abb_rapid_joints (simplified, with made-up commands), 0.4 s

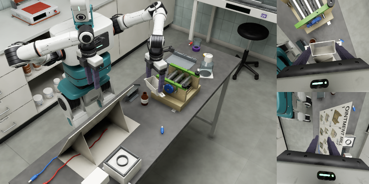R joints 135 42 -103 98 -54 103 144, 400 -199 315, 0 0 -100, 100 4 1, 40. L joints 122 19 -113 77 -58 86 129, 511 102 205, 0 0 -100, 98 -21 0, 99. Torso joints 378. Base. Camera 1238 -720 1122, -54 52 -66, 69 72 0
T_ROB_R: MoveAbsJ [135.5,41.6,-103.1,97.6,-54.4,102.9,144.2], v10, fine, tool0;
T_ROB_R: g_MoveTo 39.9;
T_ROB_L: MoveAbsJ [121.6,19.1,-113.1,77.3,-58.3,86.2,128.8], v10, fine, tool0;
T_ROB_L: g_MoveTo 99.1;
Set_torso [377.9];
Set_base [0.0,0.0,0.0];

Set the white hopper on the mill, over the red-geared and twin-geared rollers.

T_ROB_R: MoveAbsJ [135.5,41.6,-103.1,97.7,-54.4,102.9,144.2], v10, fine, tool0;
T_ROB_L: MoveAbsJ [121.3,30.0,-110.8,78.7,-62.8,91.8,92.5], v300, fine, tool0;
T_ROB_L: g_MoveTo 89.1;
Set_base [0.0,-0.1,0.0];
